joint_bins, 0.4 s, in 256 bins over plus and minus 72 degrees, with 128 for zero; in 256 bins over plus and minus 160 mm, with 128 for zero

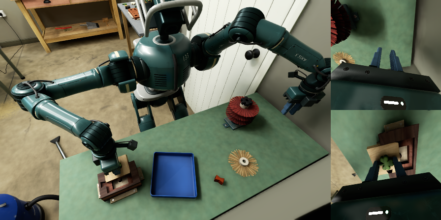R joints 129 75 -125 117 -80 89 -50, 376 -352 66, 0 0 -100, 100 -2 0, 40. L joints 136 -12 135 89 41 68 107, 474 382 128, 0 0 -100, 42 91 0, 24. Torso joints 300. Base. Camera 656 -275 638, -60 27 -75, 41 91 0

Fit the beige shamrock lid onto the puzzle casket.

124 121 129 118 130 125 124 69 128 128 128 128 128 128 128 56 128 128 128 128
